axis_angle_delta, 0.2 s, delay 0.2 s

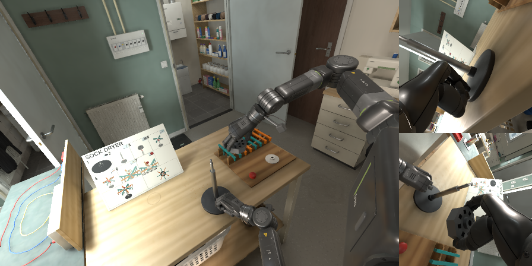R 448 -192 267, 31 -19 -93, 53 85 0, 70, tips 15 5 125, 23 91 125, 6 91 125, -10 43 56, -22 42 51. L 460 -29 20, 63 23 -74, -75 41 -52, 0, tips 21 -44 80, 17 -51 125, 6 -43 75, -10 -40 66, -22 -38 60. Base. Camera 168 351 758, 55 -62 -56, -81 -57 -15

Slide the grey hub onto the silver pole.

right position: 3.0 7.2 4.0; rotation: 0.00 0.01 1.00 17.5; gripper: 5.6; thumb: 0.0 1.8 -0.1; index: 0.0 -0.9 0.0; middle: 0.0 -0.9 -0.1; ring: 0.0 0.0 0.0; little: 0.0 0.0 0.0
left position: -0.1 0.2 -0.9; rotation: 0.29 0.95 0.07 1.1; thumb: 0.0 0.0 0.0; index: 0.1 0.7 -0.3; middle: 0.0 0.0 0.1; ring: 0.0 0.0 0.0; little: 0.0 0.0 0.0
base: 0.0 0.0 0.0
